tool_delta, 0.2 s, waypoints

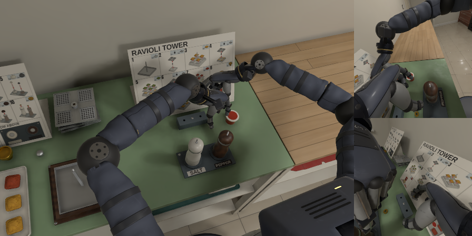R 194 863 611, -22 89 -40, -87 1 49, 64, tips 15 7 124, 24 86 125, 7 86 125, -10 40 66, -21 40 60. L 203 814 498, 22 94 -26, -74 -2 -68, 43, tips 15 -7 124, 15 -86 125, 6 -43 74, -10 -40 66, -21 -39 59. Base. Camera 1015, 6 85 52, 100 -7 0

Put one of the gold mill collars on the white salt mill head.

R500500500500500500501i500500500m500500500r500500500l499500499 L498500497500500500501t500500500i500500500m500499500r500500500l500500500
